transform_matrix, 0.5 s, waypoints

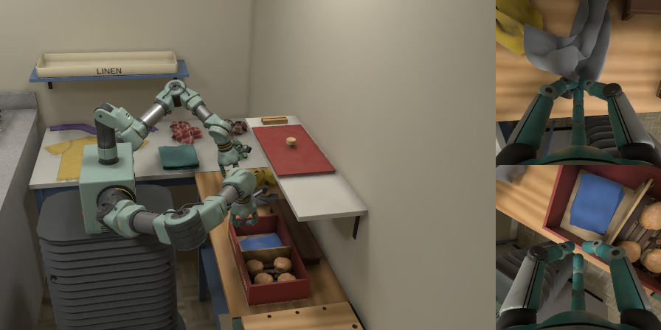R 464 -207 175, 17 39 -91, -10 -91 -41, 14, tips 0 -15 146, 13 8 147, -13 7 147. L 516 186 102, 28 -8 -96, 47 -86 20, 1, tips 0 9 147, 7 -5 148, -8 -4 148. Base. Camera 127 -1540 1156, 22 85 -49, 97 -22 4
right matrix: 0.980 -0.103 0.168 0.464 -0.162 -0.908 0.386 -0.207 0.113 -0.406 -0.907 0.175; gripper: 0.014; thumb: 0.000 -0.015 0.146; index: 0.013 0.008 0.147; middle: -0.013 0.007 0.147
left matrix: 0.839 0.469 0.276 0.516 0.505 -0.860 -0.077 0.186 0.201 0.204 -0.958 0.102; gripper: 0.001; thumb: 0.000 0.009 0.147; index: 0.007 -0.005 0.148; middle: -0.008 -0.004 0.148
base: 0.000 0.000 0.000

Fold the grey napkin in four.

right matrix: 0.978 -0.129 0.165 0.459 -0.190 -0.876 0.444 -0.200 0.087 -0.466 -0.881 0.181; gripper: 0.040; thumb: 0.000 -0.028 0.146; index: 0.024 0.014 0.147; middle: -0.024 0.014 0.147
left matrix: 0.846 0.463 0.266 0.499 0.500 -0.862 -0.089 0.179 0.188 0.209 -0.960 0.126; gripper: 0.028; thumb: 0.000 -0.014 0.133; index: -0.023 0.013 0.123; middle: 0.021 0.012 0.124
